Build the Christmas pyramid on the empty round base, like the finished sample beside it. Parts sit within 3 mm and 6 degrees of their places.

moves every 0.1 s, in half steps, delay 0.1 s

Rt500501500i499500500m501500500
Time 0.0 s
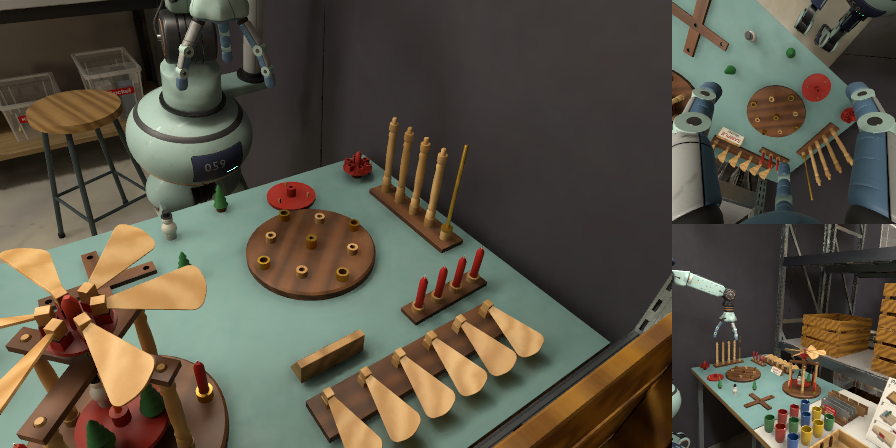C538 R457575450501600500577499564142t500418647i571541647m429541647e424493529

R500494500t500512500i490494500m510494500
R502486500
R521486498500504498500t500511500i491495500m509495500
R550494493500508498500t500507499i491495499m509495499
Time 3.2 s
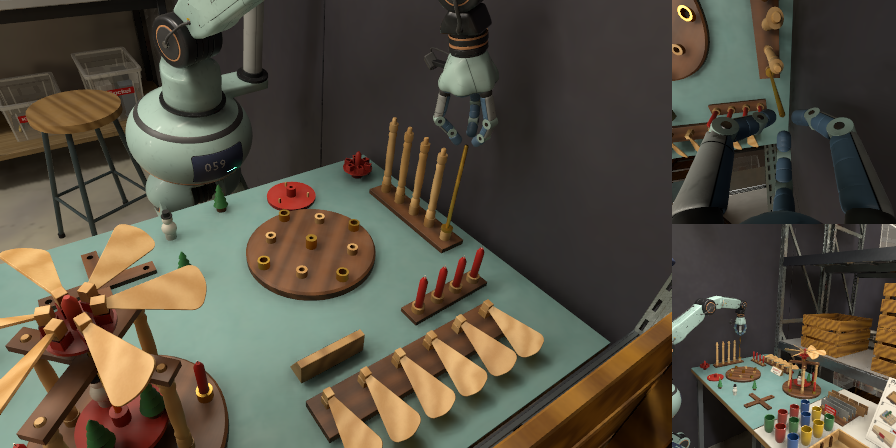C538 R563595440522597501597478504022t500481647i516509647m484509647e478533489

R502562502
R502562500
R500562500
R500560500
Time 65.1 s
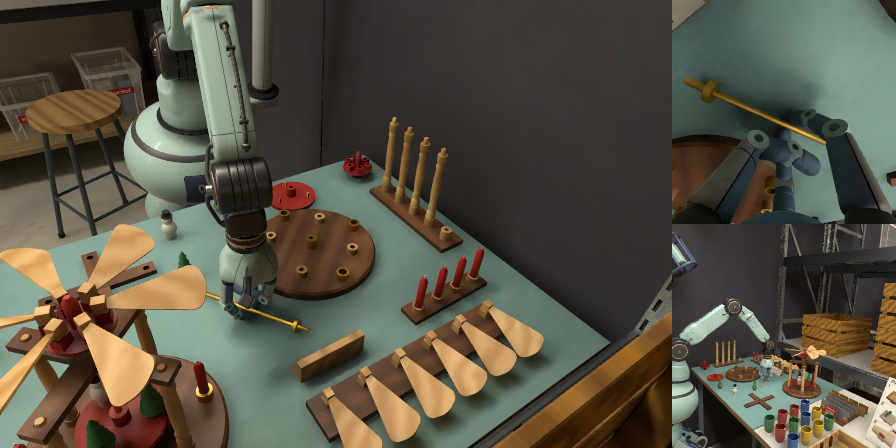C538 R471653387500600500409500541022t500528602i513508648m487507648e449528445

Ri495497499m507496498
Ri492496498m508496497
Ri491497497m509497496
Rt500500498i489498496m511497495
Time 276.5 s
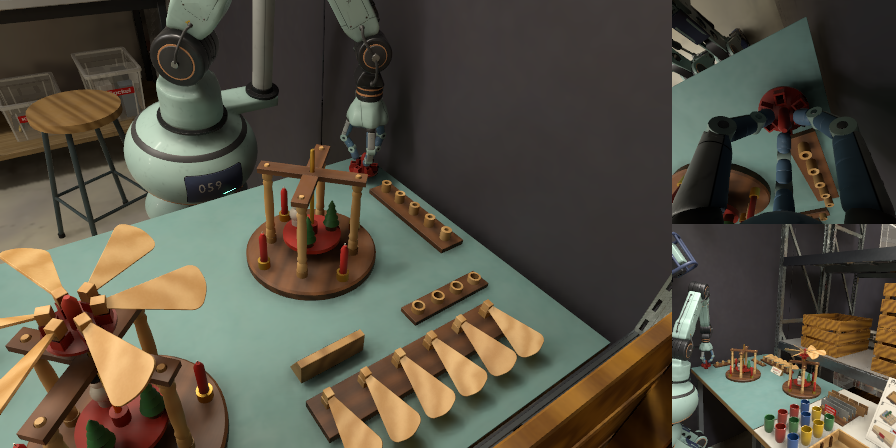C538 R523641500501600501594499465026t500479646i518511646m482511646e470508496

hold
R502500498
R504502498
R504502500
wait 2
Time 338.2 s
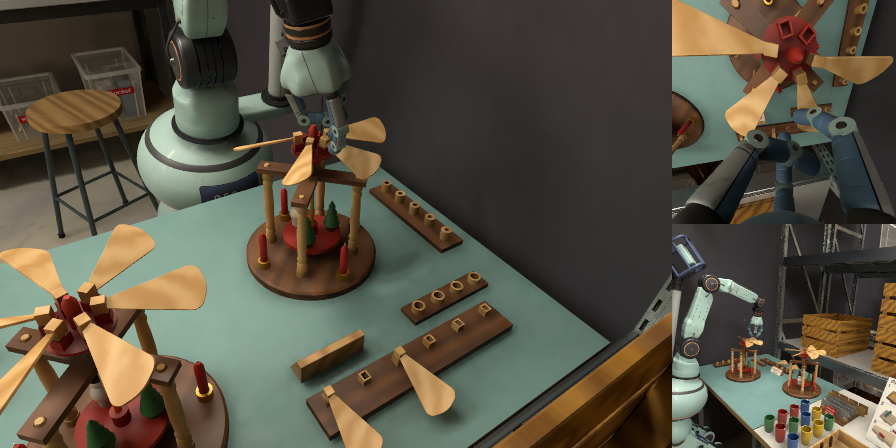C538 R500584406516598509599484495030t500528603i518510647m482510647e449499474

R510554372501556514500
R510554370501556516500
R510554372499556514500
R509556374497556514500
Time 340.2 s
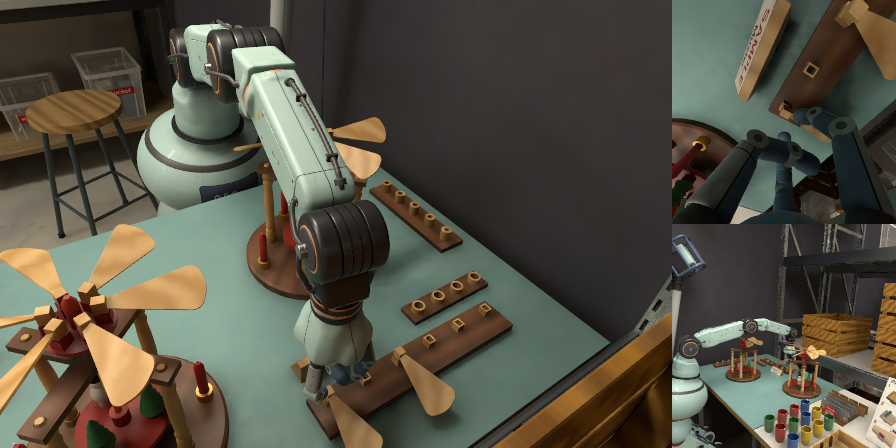C538 R504639345498600504555504417030t500528603i518510647m482510647e469560420

R500516504500502500500
R500524502
R500528502
R498526502
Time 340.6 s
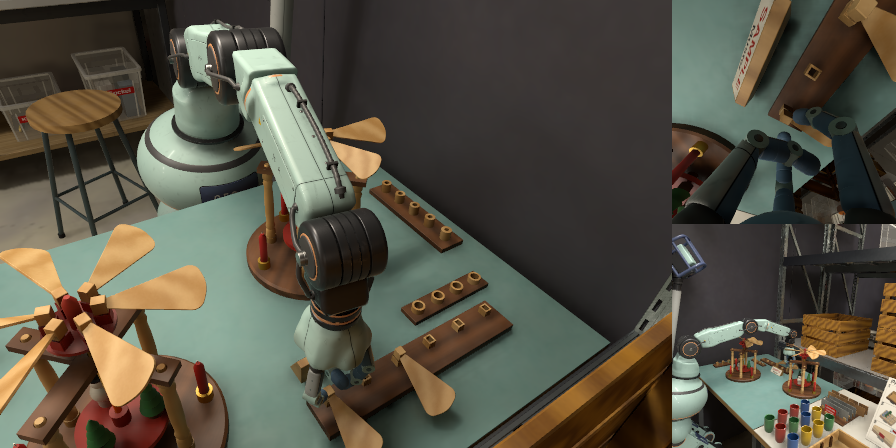C538 R504643345498600504554505416030t500528603i518510647m482510647e470560420

R500518500
R500510500
R500506500
hold
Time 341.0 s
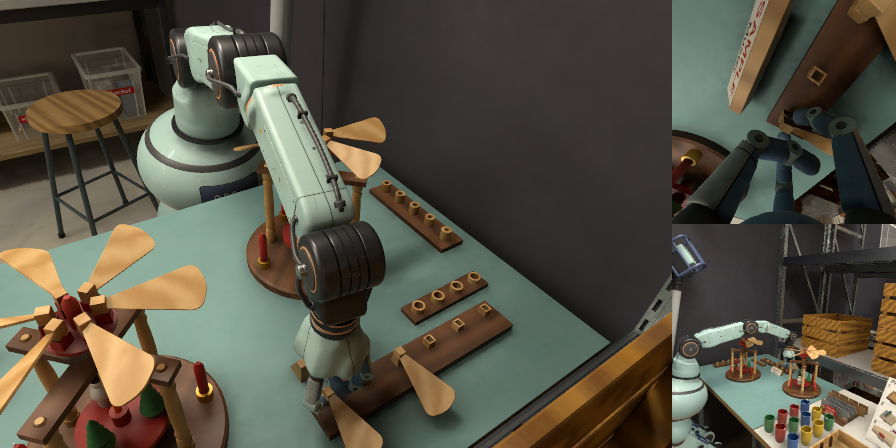C538 R503646345498600504554505416030t500528603i518510647m482510647e470562420

hold
hold
Ri492495500m508495500
hold
Ri493496500m507496500
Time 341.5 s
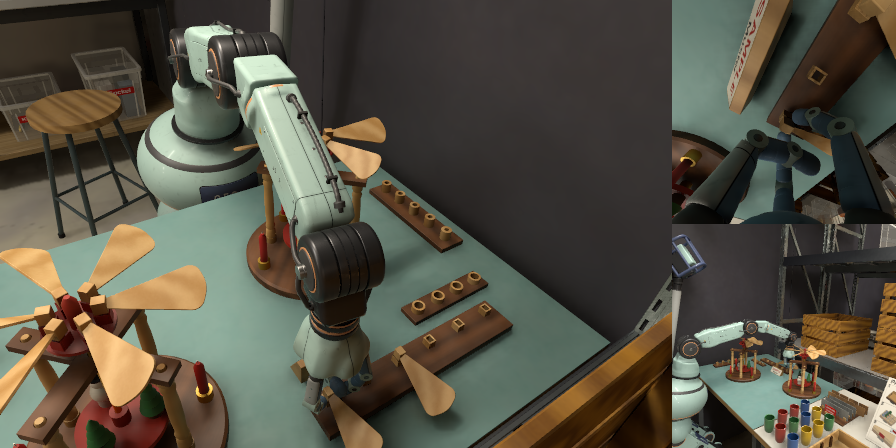C538 R503646345498600504554504416026t500528603i515509647m485509647e470562420

hold
Ri495498498m505498498
Ri492498497m507497497
Ri490497497m509497496
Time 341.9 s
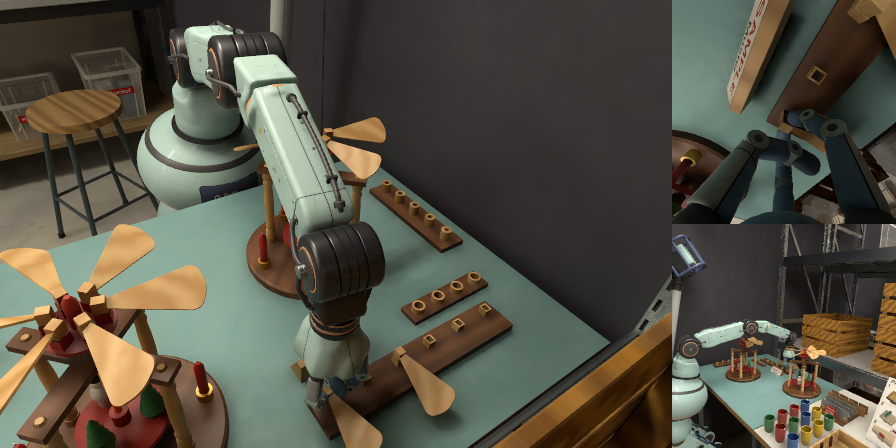C538 R503646345499600504554504416021t500528603i512506647m488506648e470562420

Ri489497496m511497495
Ri488497495m512497494
Ri487497493m514497493
hold
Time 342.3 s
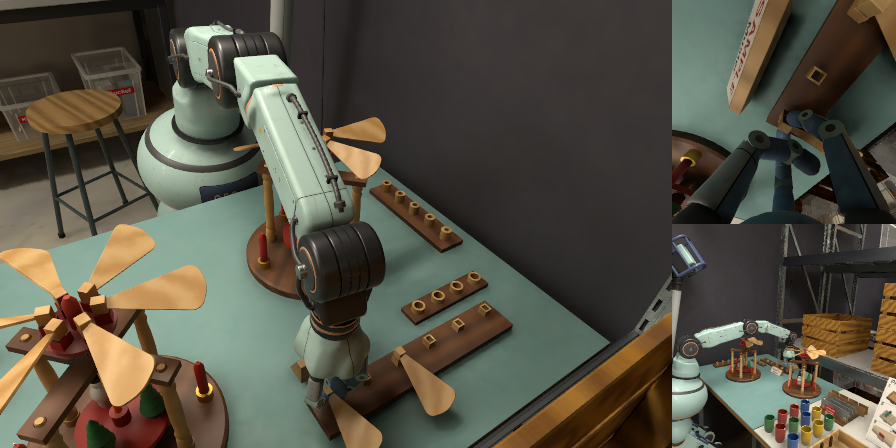C538 R503646345499600504554504416020t500528603i511506648m488506647e470562420

hold
R500486498
R500472498i498502500m503501500
R498458502500502500500i497503499m504502499
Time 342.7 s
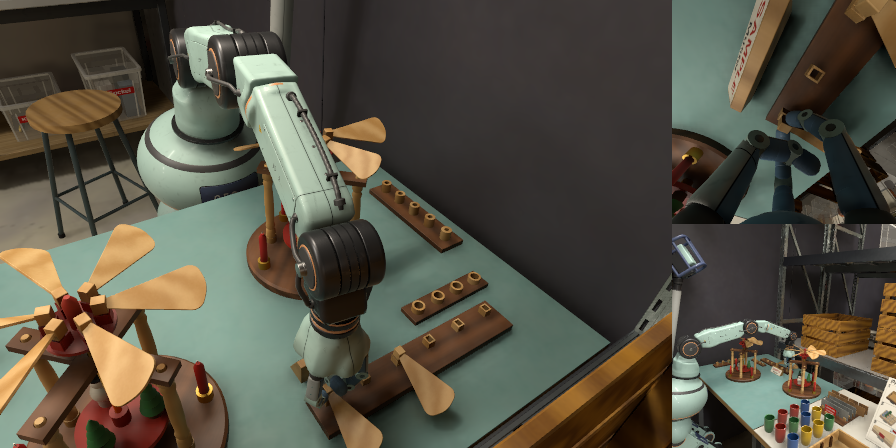C538 R503644345499600504554504416019t500528603i511505647m488505647e470562420

R496446508502508500500t500500499m506502499
R485432523502526500500t500500498i494502497m508502497
R473424543500546502500i492500496m509500496
R462418564500566504500i489498495m510498495
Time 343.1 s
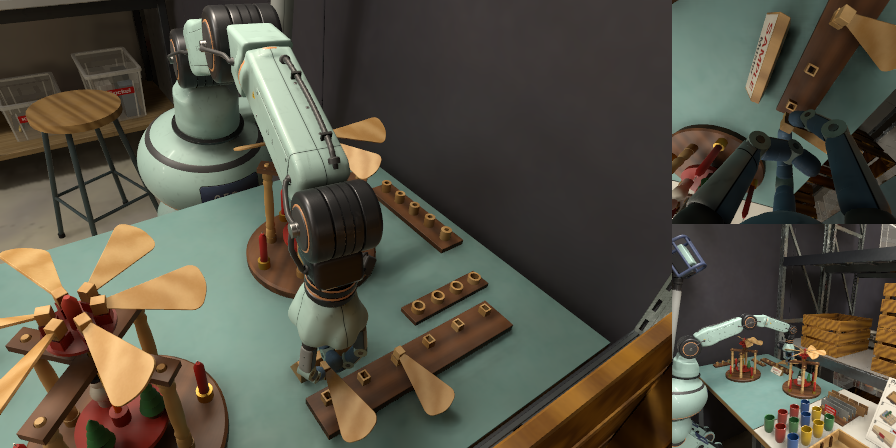C538 R501632348499600505542505410022t500528601i513508647m489508648e468553422

R451412581500582504500
R447414589500592504500
R445418591500596506500t500500501i497497499m501498499
R445420591502596506500t500500502i495496499m502496499
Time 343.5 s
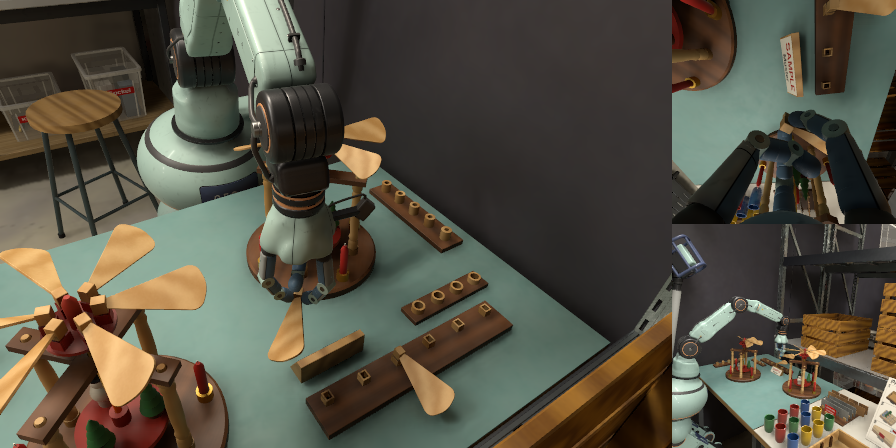C538 R491614365499600505482504402021t500528601i512508647m489507647e461526437

R445418591502598506500i493495498m503495498
R447418589502596506500i491495498m506496498
R451418591502596506500i490497497m508498497
R460418594502598508500t500500499i490500496m511500496
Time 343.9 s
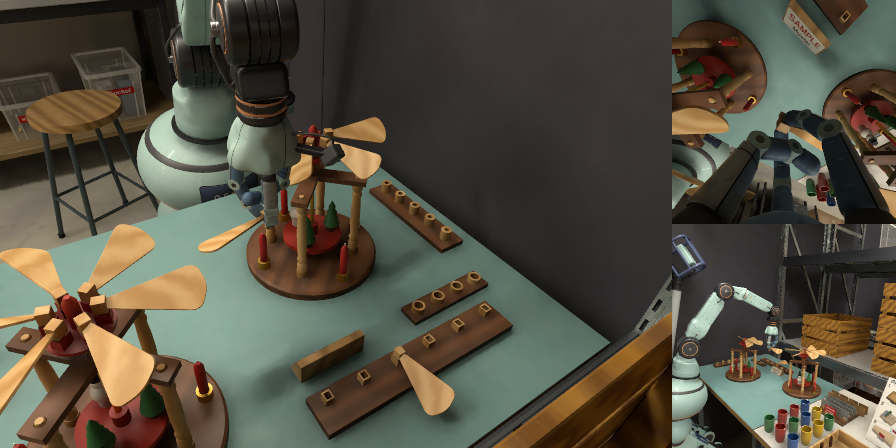C538 R479596385499600506421503439019t500528603i511503648m487503647e452507457

R474418597502598508500
R498420598502596506500
R522422597502594506500
R545432591502584508500
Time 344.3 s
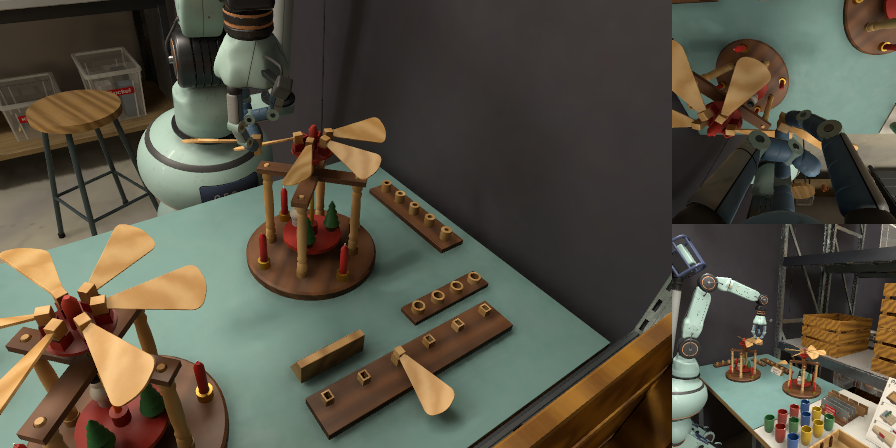C538 R476578406500600507400499507019t500528602i511504648m487504647e445497479

R561446582502572506500
R558470568502556504500
R545494551502542502500
R530524530502526502500
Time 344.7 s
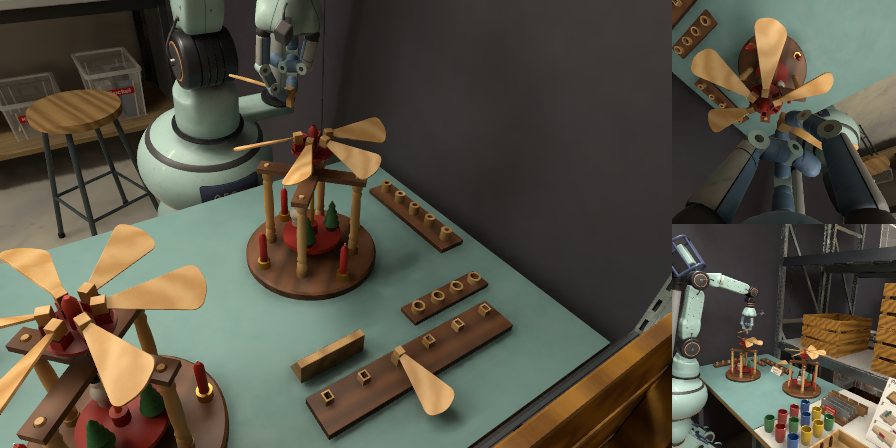C538 R487569423499600507415495553019t500528602i511504648m487505647e440494490

R515544513502512500500
R506552504500504500500
R502546502
R502534502
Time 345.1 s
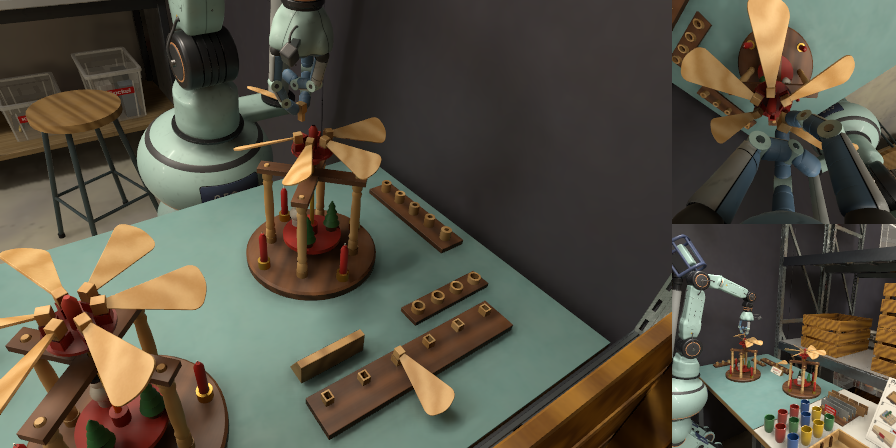C538 R490578426498600508421494561019t500528602i511504648m487505647e440494490

R502522504
R500512504
R500506504
Rt500500501i499502499m503502499
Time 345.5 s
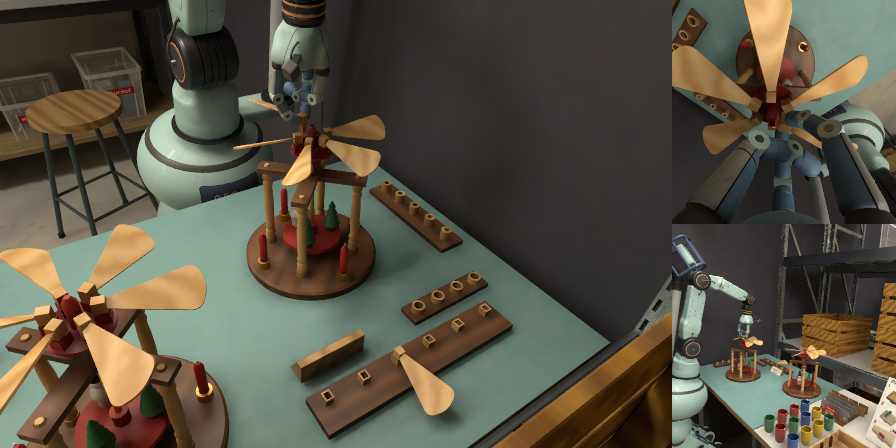C538 R490582427498600508421494561019t500528602i511504647m487504647e441494489

Ri499504498m505503498
Ri498505498m507504497
Rt500500499i496505497m510503496
Rt500500498i493502497m510501496
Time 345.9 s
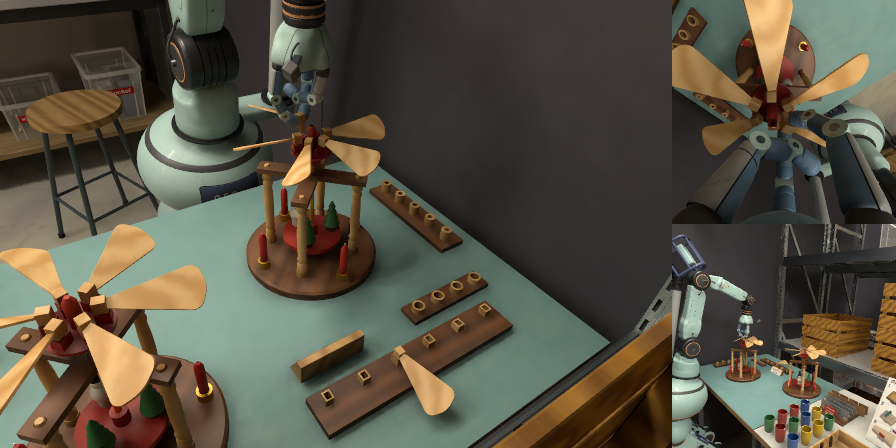C538 R490583427498600508421494561022t500528603i513508647m489508647e441494489

Ri490499497m510498496
hold
hold
hold
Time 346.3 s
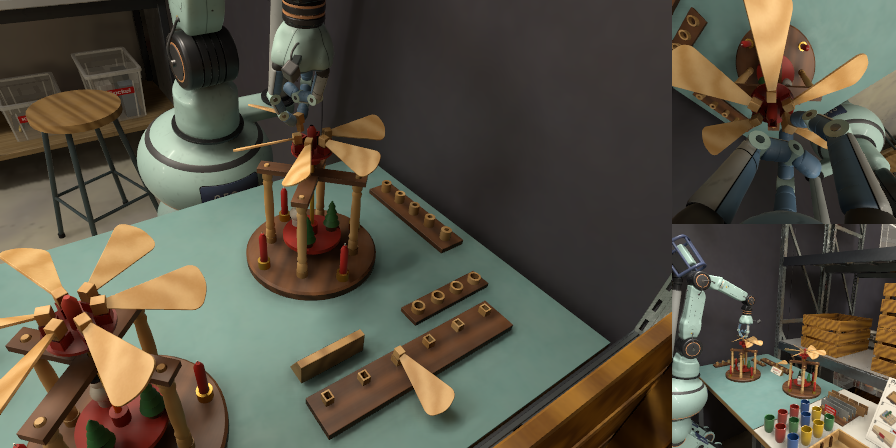C538 R490583427499600508421494560022t500528601i513509647m490509647e441494489

R502504502504502504500
R504510504507502510500
R504512506509500513500
R504512506509500513500
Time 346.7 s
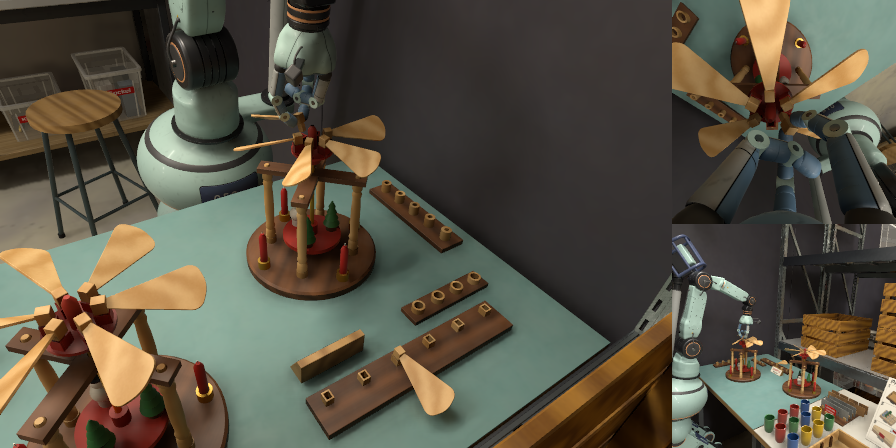C538 R490584428494599511422488561022t500528601i513509647m490508647e442494487

R502508506
R502504504
R500502504
hold
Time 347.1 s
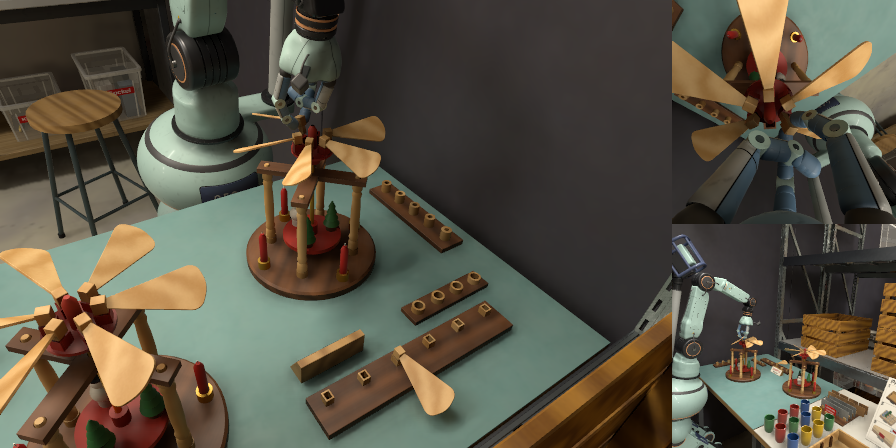C538 R491585429489598514422483560022t500528601i513509647m490508647e445495484

hold
hold
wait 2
R502500496506500508500
R504500492511502517500
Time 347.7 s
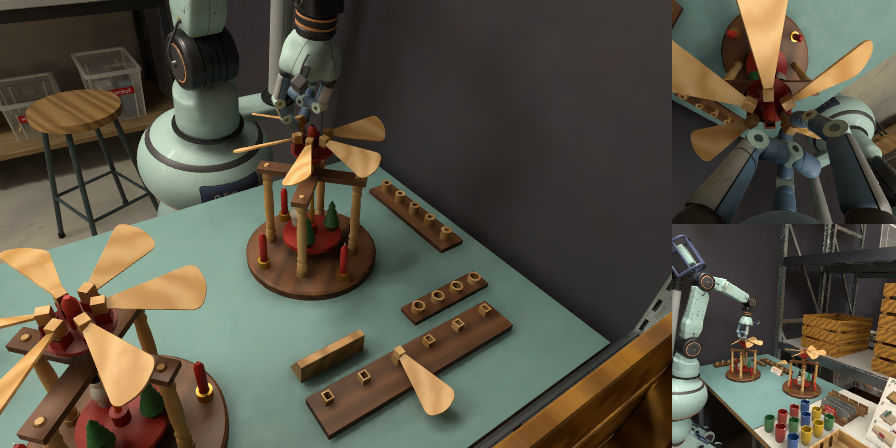C538 R491585429489598515422482560022t500528601i513509647m490508647e445495484

R509500490513502519500
R506500494513502517500
R502502498507502510500
R500504502
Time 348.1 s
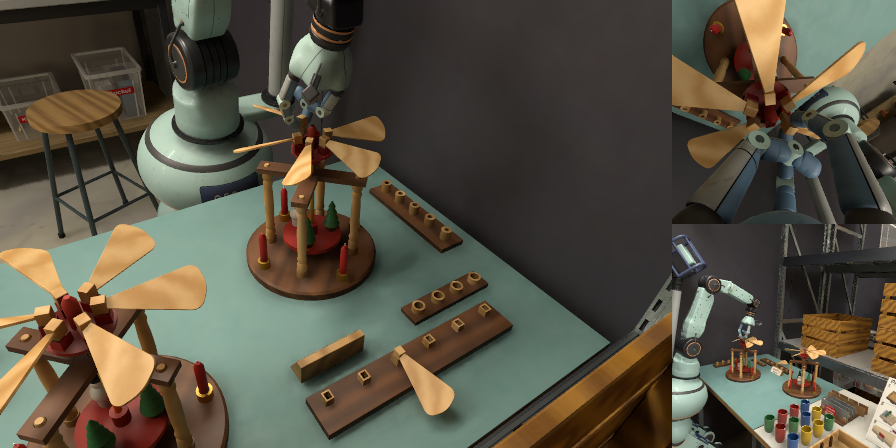C538 R492585428477594524426467559022t500528601i513509647m490508647e451498477

hold
hold
R500500500
hold
hold
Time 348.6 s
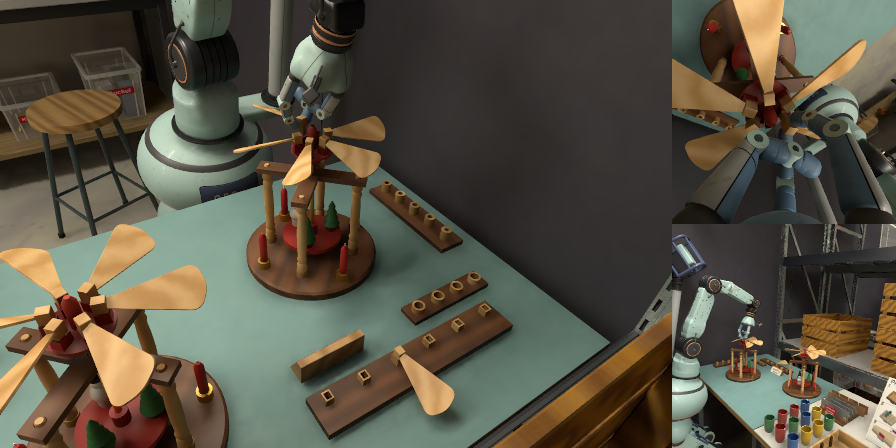C538 R491586428476594524427467559022t500528601i513509647m490508647e452499476

R498502504500502500500
R496506508
R496506508
R498508508
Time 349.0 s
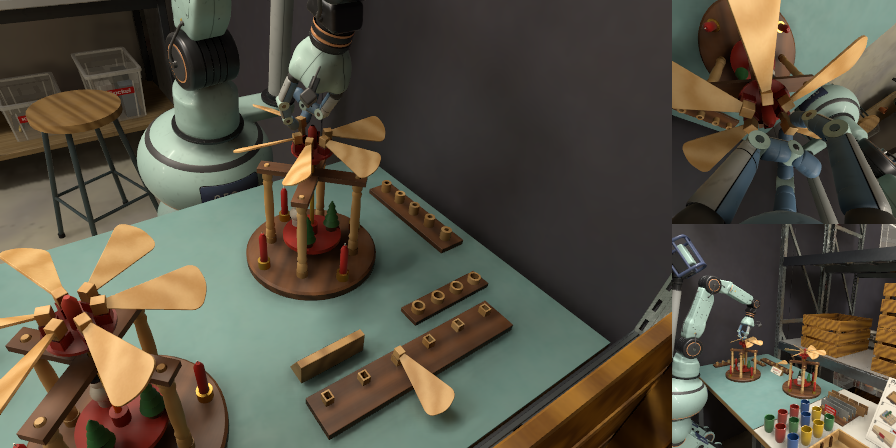C538 R491587429477594524427467560022t500528601i513509647m490508647e452498476

R500508508
R500508508
R500506504
R500506498
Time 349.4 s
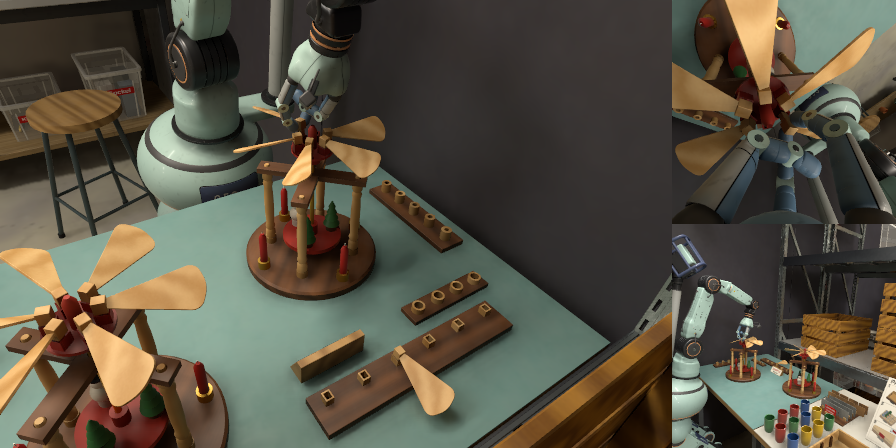C538 R491588431477594524427467560022t500528601i513509647m490508647e451498477

hold
hold
hold
hold
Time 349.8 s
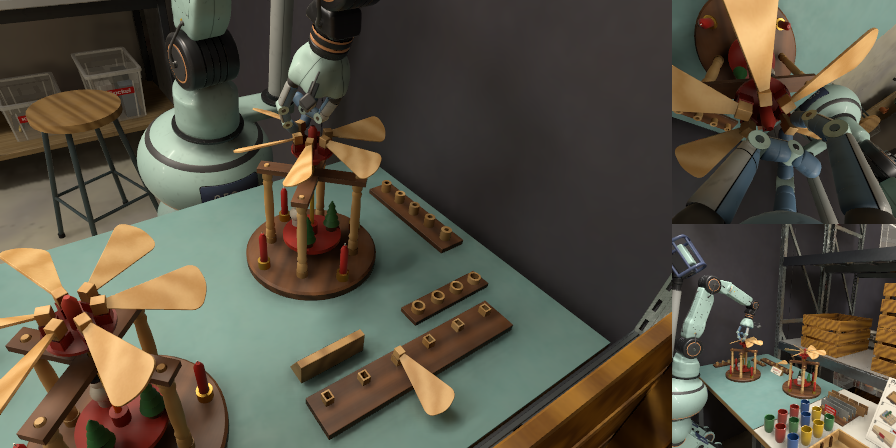C538 R491589430477594524427467560022t500528601i513509647m490508647e451498477

R500504500500502500500
R502508498
R502512498
R502510498
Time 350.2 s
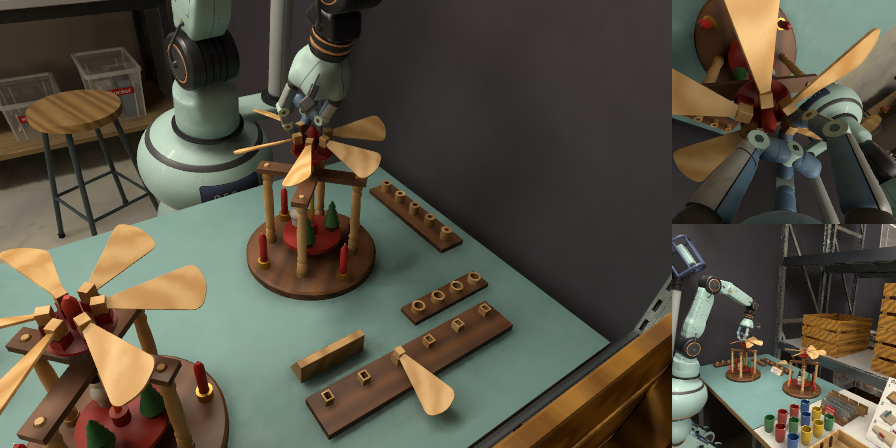C538 R491590430477594524428467560022t500528601i513509647m490508647e452498476

R500506500
hold
hold
hold
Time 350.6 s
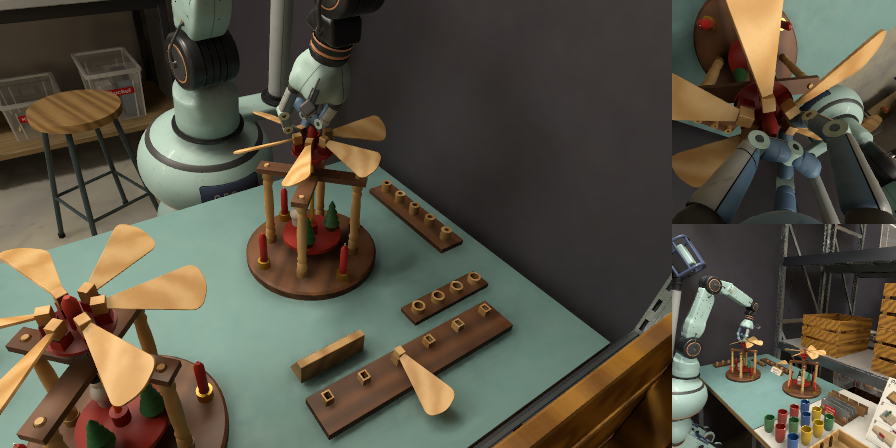C538 R491591430477594524428467560022t500528601i513509647m490508647e452499476

hold
Rt500500501i506503500m491505499
Rt500500502i509505500
Ri510506500
Ri506503500m493503500
Ri500499500m498500501
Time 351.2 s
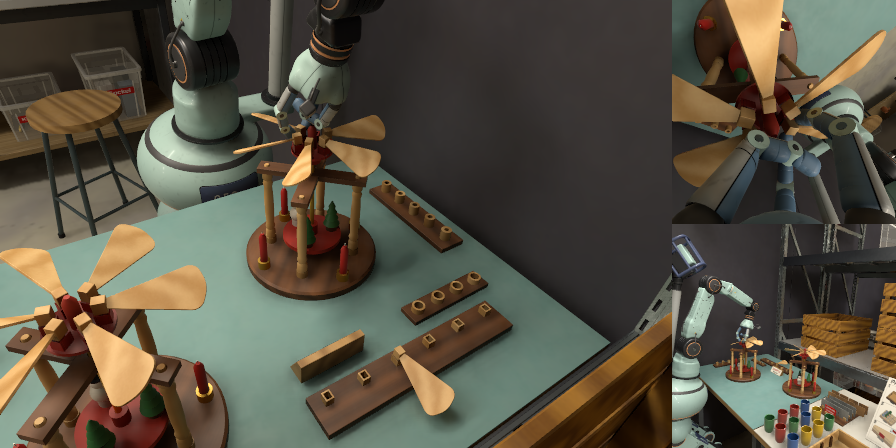C538 R491591430477594524428467560032t500528602i520513647m483512646e452499476

Ri497497500m500498501
Rm502497501
Ri498498499
hold
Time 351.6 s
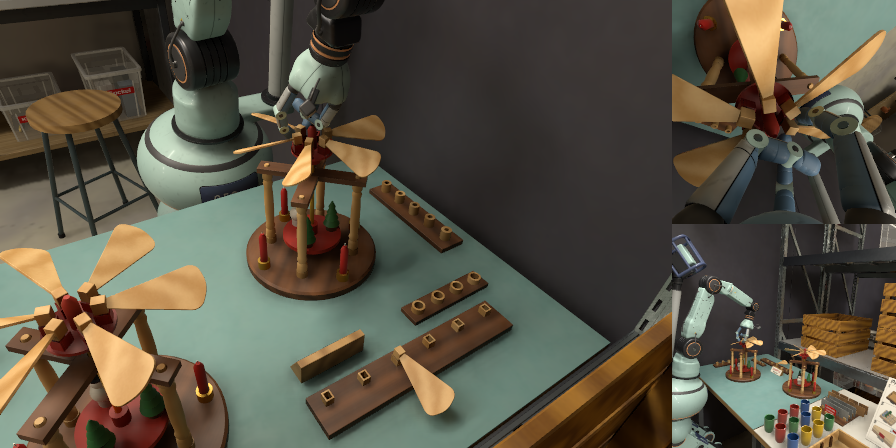C538 R491591430477594524428467560033t500528603i520512647m481512647e452499476

hold
R500482500
R500460500
R502426498502498500500
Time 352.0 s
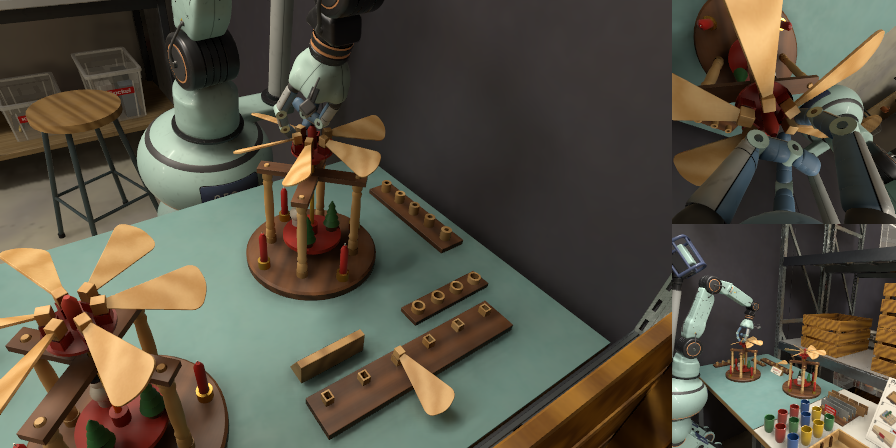C538 R491590430477594524428467560031t500528603i518511646m482510647e452498476

R504402492502492498500
R509410483504482494500
R516434473507470490500
R524474459509452486500
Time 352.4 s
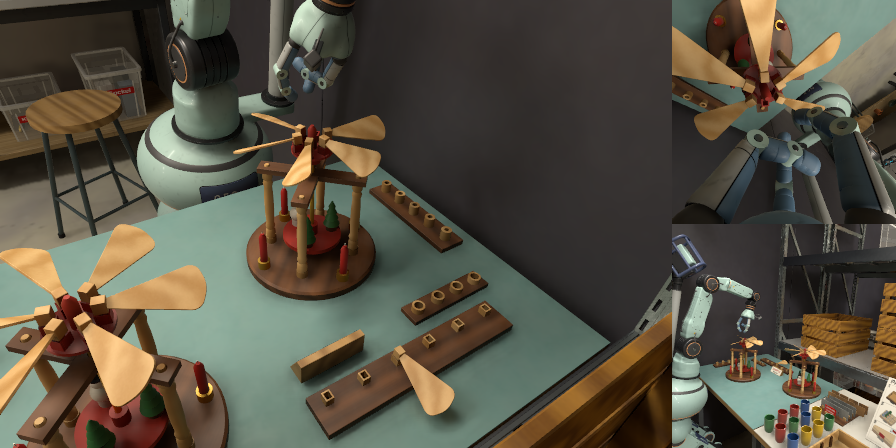C538 R492572428478594524423468555031t500528603i518511646m482510647e450497478

R531510446511438483500
R538550432511422477500
R543578422512410473500
R547590419512404473500
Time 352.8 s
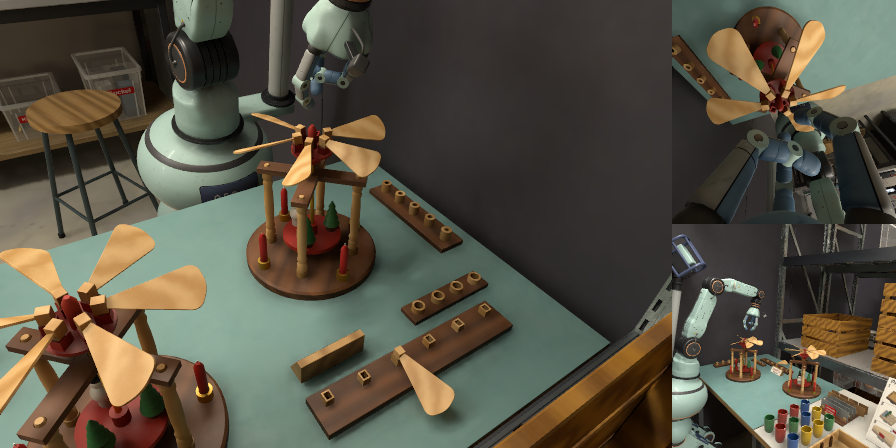C538 R499573417480596521403477513031t500528603i518511646m482510647e456501470

R549596417510402473500
R549598415508400474500
R547596417507400476500
R547596419505400476500
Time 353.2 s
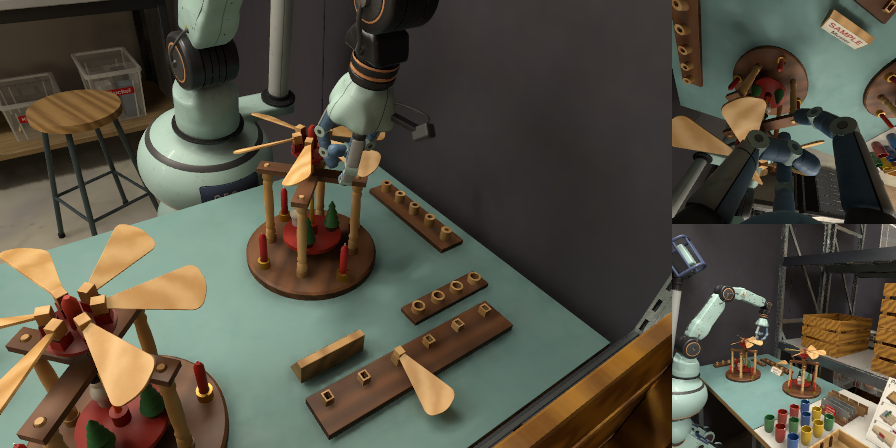C538 R509593399486598517417497444031t500528603i519511646m482510647e466512456

R547598417503400476500
R547596417501402478500
R547594419501402480500
R544586427499410484500
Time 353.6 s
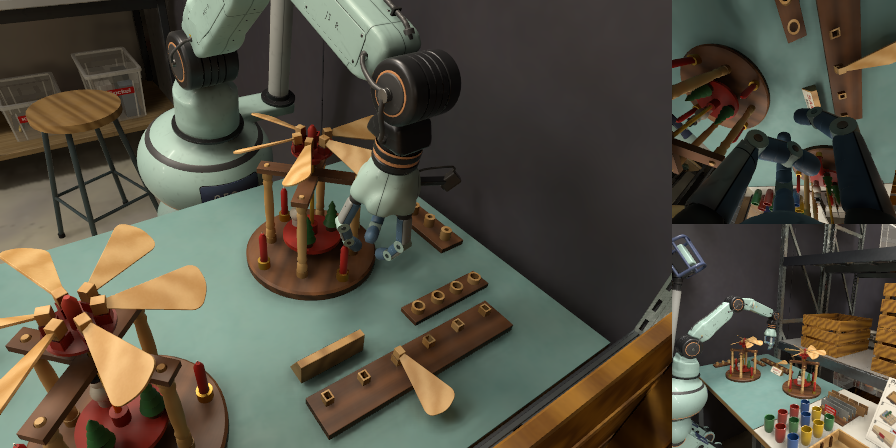C538 R519613381492599512478510403031t500528603i519511646m482510647e475528442

R538578436497422486500
R531564448497436488500
R525552457496450492500
R518540469498464494500
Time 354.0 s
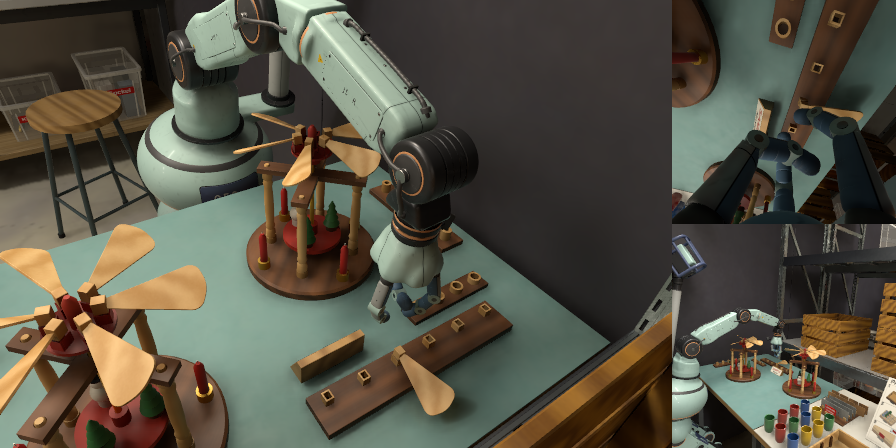C538 R527630367496600508536508407031t500528603i519511646m482510647e480547432

R511532481498476496500
R505526490498486498500
R502520496
R502512498
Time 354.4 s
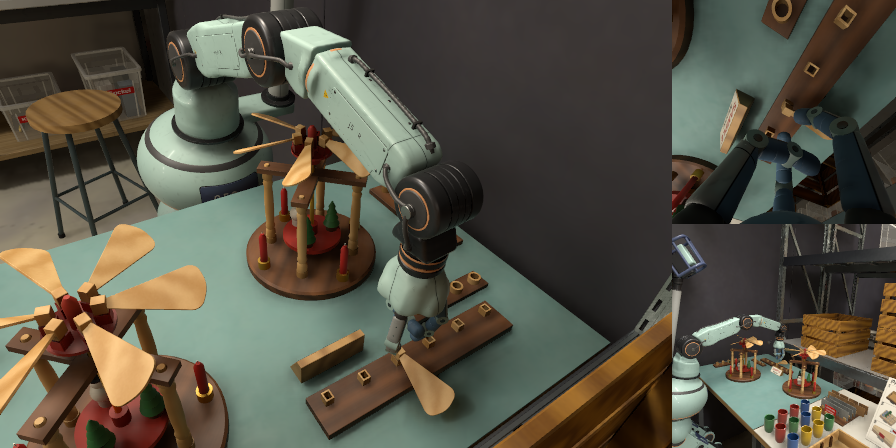C538 R530637363498600506554506416031t500528603i519511646m482510647e482556429

R500506500
hold
hold
hold
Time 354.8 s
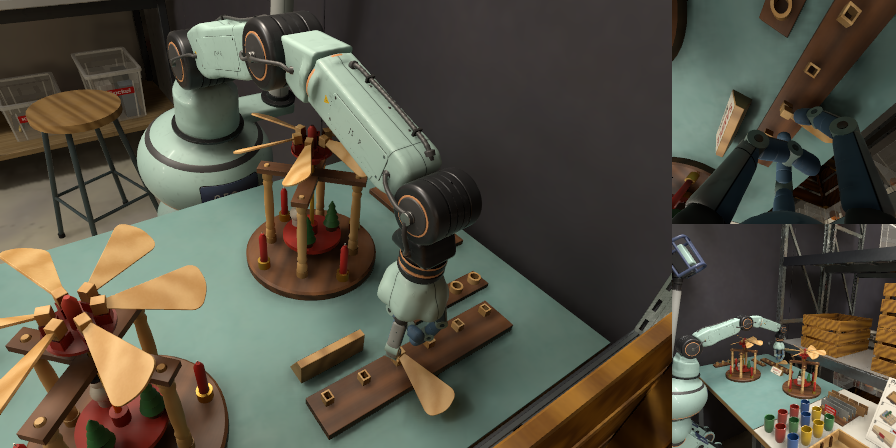C538 R530639362498600506555506416031t500528603i519511646m482510647e483557429

hold
hold
R500510504498502498500
R502520508
R502526506
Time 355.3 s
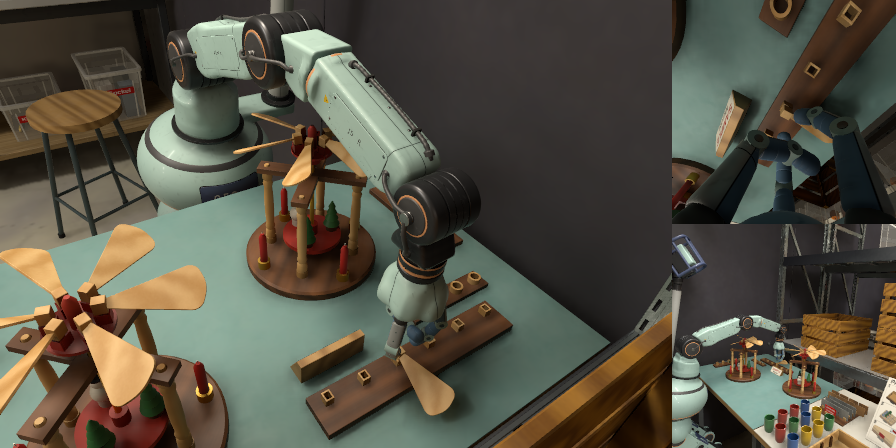C538 R530640363499600505554505416031t500528603i519511646m482510647e482556429

R500528502
R500522500
R500510500
R500504500
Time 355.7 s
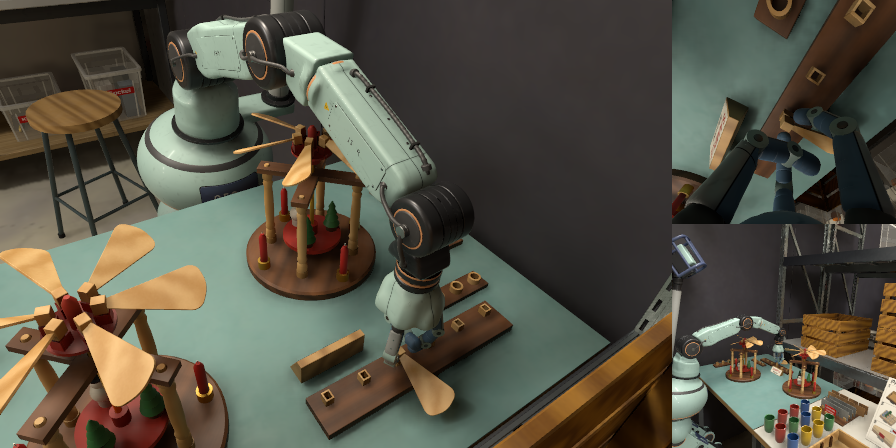C538 R530645363499600505554505416031t500528603i519511646m482510647e483557429

hold
hold
hold
Ri492495500m508495500
hold
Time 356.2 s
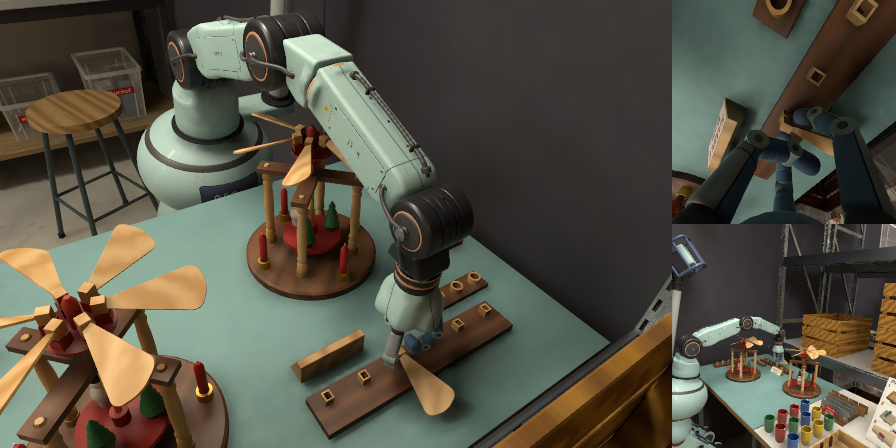C538 R530645363499600505554505416031t500528603i518511646m482510647e483557429

hold
hold
Ri495498499m506498498
Ri493498499m508498497
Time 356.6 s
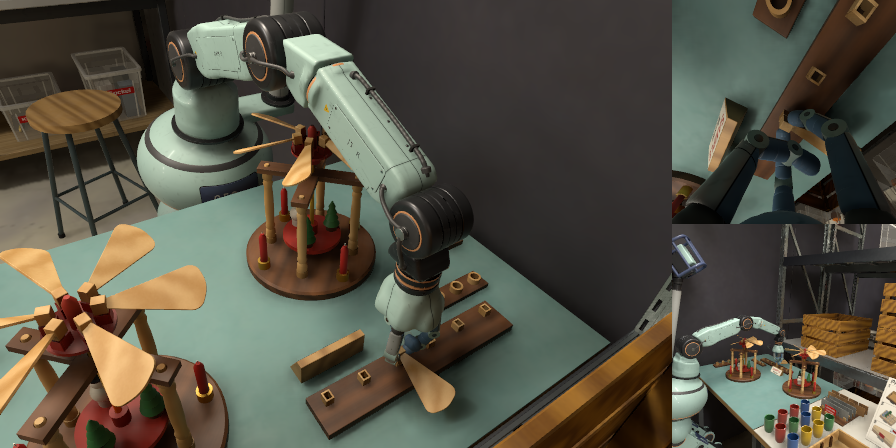C538 R530645363499600505554505416021t500528603i513506647m487506648e483557429

Ri491497498m510498496
Ri489497497m511497495
Ri488497495m513497494
Ri487497493m514498493
hold
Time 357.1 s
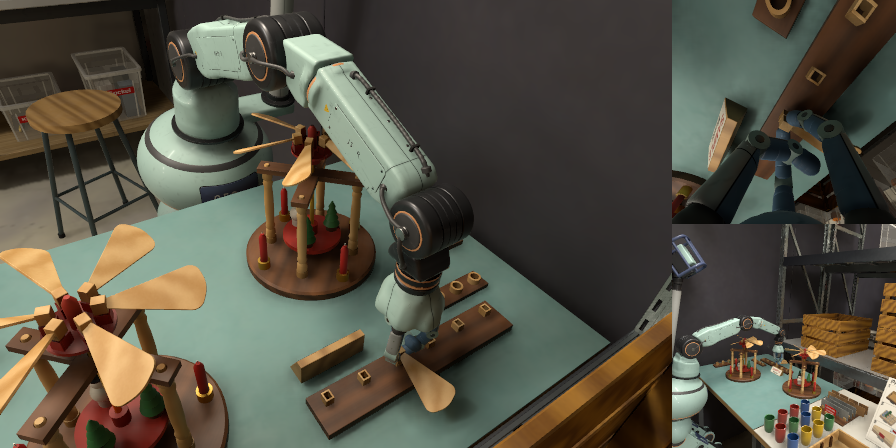C538 R530645363499600505554505416020t500528603i511506648m488506647e483557429

hold
R500488500
R500472500
R500454500
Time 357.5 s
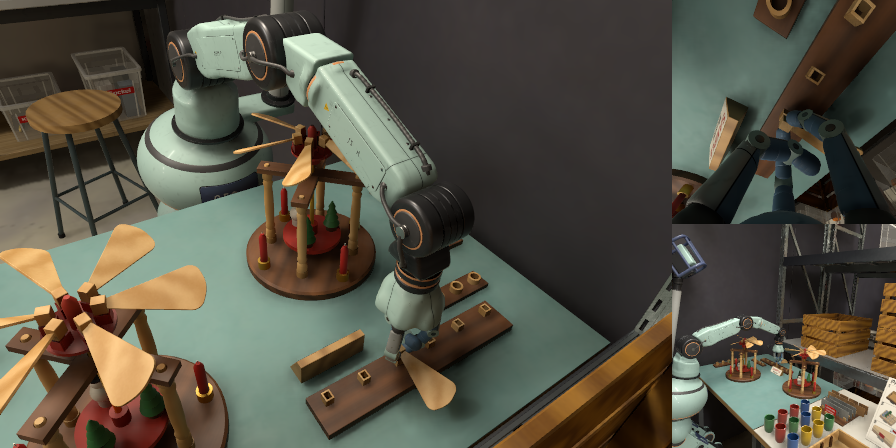C538 R530644363499600505554505416019t500528603i511505647m489506647e483557429

R500436500
R498410504500496500500
R495388510500492500500
R491374519500484500500
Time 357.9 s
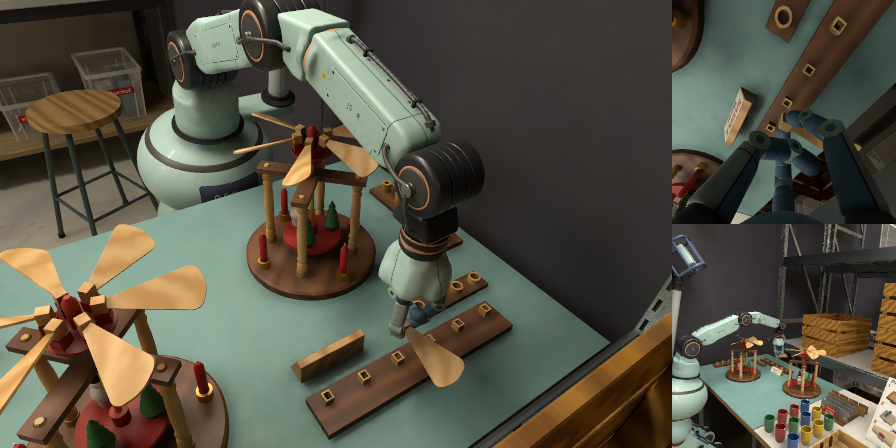C538 R530628364499600504556504417019t500528603i511505647m489505647e481551431

R484372529500474500500
R475380543502458498500
R469392556502444498500
R460412574502426496500
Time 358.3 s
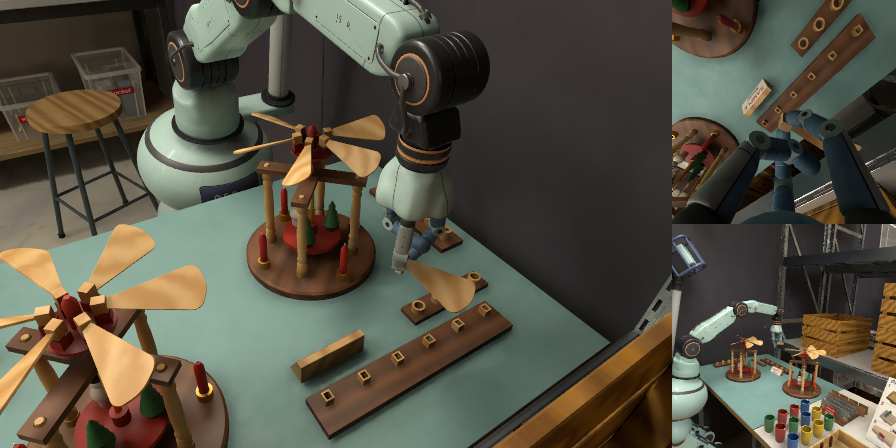C538 R526601371499600504574503433019t500528603i512505647m489505647e477534438

R453432587502412496500
R450444595502406496500
R448448597502402496500
R448452597502402496500
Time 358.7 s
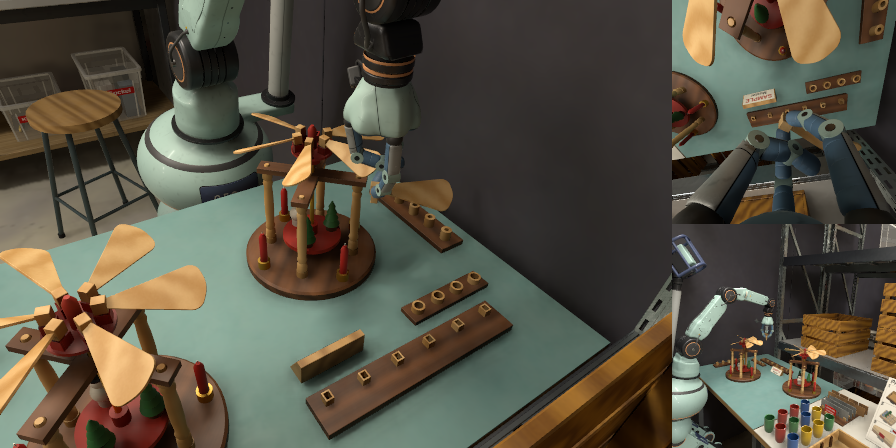C538 R516586390501600504600500492019t500528603i512505647m489505647e466513455

R446452599500400496500
R446450599500400496500
R446452597502402496500
R450460593502404496500
